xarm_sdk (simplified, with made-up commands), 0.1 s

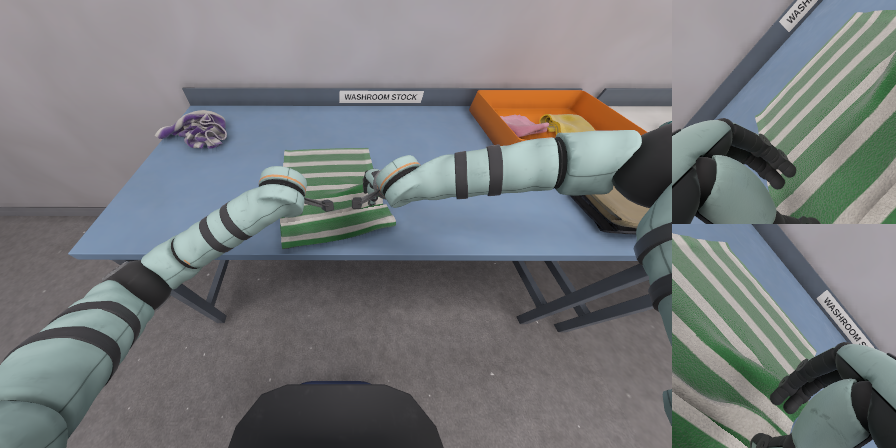R 602 -88 856, 16 2 -99, 98 13 16, 28, tips 13 21 104, 18 60 105, 3 63 105. L 579 93 857, 16 2 -99, -98 -13 -16, 36, tips 13 -16 105, 18 -64 106, 4 -64 105. Base. Head 0 40. Camera 190 0 1280, 60 0 -80, 0 -100 0
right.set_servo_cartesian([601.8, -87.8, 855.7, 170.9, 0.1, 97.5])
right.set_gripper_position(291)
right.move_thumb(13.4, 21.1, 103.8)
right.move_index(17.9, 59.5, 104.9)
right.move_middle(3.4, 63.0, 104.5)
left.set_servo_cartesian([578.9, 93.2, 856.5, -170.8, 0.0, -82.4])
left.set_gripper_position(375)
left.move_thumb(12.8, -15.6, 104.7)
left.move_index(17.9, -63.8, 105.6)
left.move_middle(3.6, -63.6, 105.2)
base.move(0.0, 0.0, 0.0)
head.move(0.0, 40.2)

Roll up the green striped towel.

right.set_servo_cartesian([586.0, -92.9, 856.0, 166.4, -0.2, 99.8])
right.set_gripper_position(369)
right.move_thumb(12.2, 15.2, 104.2)
right.move_index(17.9, 62.8, 104.9)
right.move_middle(3.4, 62.9, 104.4)
left.set_servo_cartesian([555.7, 87.5, 857.8, -166.3, 0.1, -80.5])
left.set_gripper_position(373)
left.move_thumb(12.7, -15.8, 104.7)
left.move_index(17.9, -63.6, 105.6)
left.move_middle(3.6, -63.5, 105.2)
base.move(0.1, 0.0, 0.0)
head.move(-0.1, 40.2)
